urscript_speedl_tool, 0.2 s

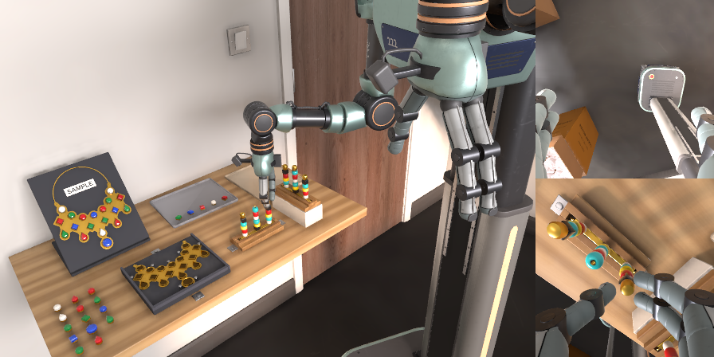R -51 637 1012, 0 100 0, 12 0 99, 17, tips 0 -17 146, 12 17 146, -12 16 147. L 163 244 427, 0 100 0, -29 0 96, 126, tips 0 75 145, 12 -74 147, -12 -74 147. Base. Camera 739, -4 49 87, 100 8 0

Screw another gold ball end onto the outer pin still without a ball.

speedl(in_tool([-0.005, 0.000, 0.002, -0.01, 0.00, -2.07]), a=5) # right
rq_move(221) # right
set_thumb([0.000, 0.000, 0.000]) # right
set_index([0.000, 0.000, 0.000]) # right
set_middle([0.000, 0.000, 0.000]) # right
speedl(in_tool([0.000, 0.000, 0.000, 0.00, 0.00, 0.00]), a=5) # left
rq_move(0) # left
set_thumb([0.000, 0.000, 0.000]) # left
set_index([0.000, 0.000, 0.000]) # left
set_middle([0.000, 0.000, 0.000]) # left
set_base([0.000, 0.000, 0.00])
